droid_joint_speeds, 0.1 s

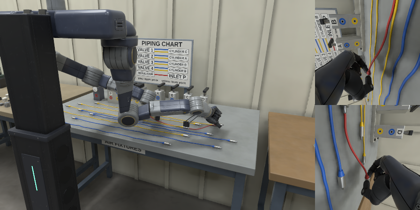R joints -9 25 77 88 22 -53 -120, 457 -559 886, 25 -72 -64, 95 32 0, 2, tips 18 34 106, 19 58 108, 6 44 64, -10 43 57, -22 41 51. L joints -37 61 -87 43 13 -96 52, 482 -116 888, 25 72 -64, -94 33 0, 2, tips 17 -33 107, 18 -56 109, 7 -45 64, -10 -42 57, -21 -41 52. Torso joints 647. Base. Camera -654 -611 1366, 89 31 -33, 33 -94 0

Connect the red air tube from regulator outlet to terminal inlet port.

[-0.82, -0.60, 0.37, 0.47, 0.54, 0.10, 0.30, 0.99, 0.000, 0.000, 0.000, 0.000, 0.000, 0.000, 0.000, 0.000, 0.000, 0.000, 0.000, 0.000, 0.000, 0.000, 0.000, 0.42, -0.04, -0.18, 0.69, -0.14, -0.19, -0.14, 1.00, 0.000, 0.000, 0.000, 0.000, 0.000, 0.000, 0.000, 0.000, 0.000, 0.000, 0.000, 0.000, 0.000, 0.000, 0.000, 0.000, 0.000, 0.000, 0.00]
